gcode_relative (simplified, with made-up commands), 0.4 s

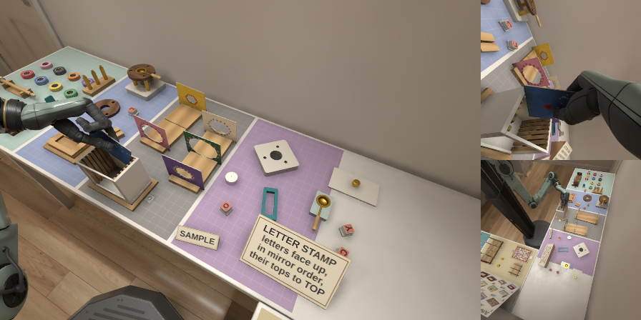R 491 -27 163, -5 -68 -73, 91 -33 25, 0, tips 21 48 149, 23 67 150, 8 55 75, -13 52 67. Base. Camera 155 -409 619, 61 9 -78, 20 -98 5

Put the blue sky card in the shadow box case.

G91 G1 X-0.4 Y-0.3 Z-0.8
M100 (base) 0.1 0.0 0.1
